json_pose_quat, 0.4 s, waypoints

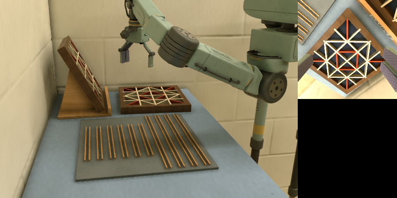R 570 -331 1001, 0 -1 -100, 53 -85 0, 120. Base. Camera 956 851 1281, -33 -89 -32, -94 34 0
{"arm": {"position": [0.570, -0.331, 1.001], "rotation": [0.003, 0.962, 0.274, -0.002], "gripper": 0.120}, "base": [0.000, 0.000, 0.000]}

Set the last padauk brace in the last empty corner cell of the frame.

{"arm": {"position": [0.582, -0.323, 1.009], "rotation": [0.002, 0.962, 0.275, 0.002]}}
